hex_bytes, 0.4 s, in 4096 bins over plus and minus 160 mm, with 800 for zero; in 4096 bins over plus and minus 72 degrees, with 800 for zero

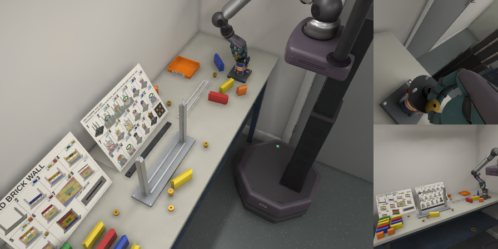R 280 1107 1450, 0 100 1, 97 0 -23, 14, tips 11 33 124, 25 60 125, 6 64 125, -10 43 55, -22 42 51. Base. Camera 1258, 0 76 65, 100 0 0

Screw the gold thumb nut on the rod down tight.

80280A802802809BECFE782D8037FA8008008007F87F27F9800800800800800800800800800
